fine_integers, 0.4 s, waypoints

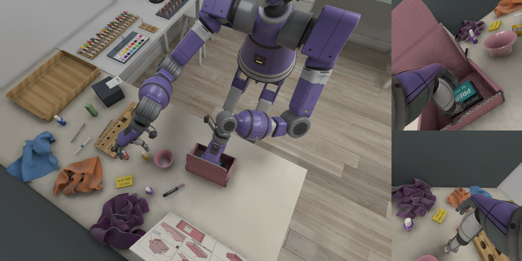R 637 -256 933, 11 12 -99, 71 -70 0, 86, tips 15 -4 125, 24 98 126, 6 97 126, -10 40 66. L 488 2 823, 0 0 -100, -100 -7 0, 38, tips 15 -21 124, 23 -74 125, 6 -73 125, -11 -43 56. Base. Camera 789 129 1700, -41 -26 -88, -51 86 -2
63713,-25615,93255,-28319,-11798,-2284,8615,1492,-363,12476,2362,9794,12558,630,9711,12574,-1021,4026,6582,48806,219,82287,22911,-21425,16,3808,1508,-2051,12404,2338,-7387,12538,628,-7330,12495,-1077,-4297,5603,0,0,0

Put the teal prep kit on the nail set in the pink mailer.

64778,-26512,93343,-28571,-11180,-2437,8690,1499,-407,12479,2354,9829,12561,625,9779,12571,-1027,4075,6516,48846,230,81484,22916,-21418,64,4219,1467,-1745,12419,2338,-7533,12538,630,-7581,12510,-1080,-4304,5605,-50,34,1
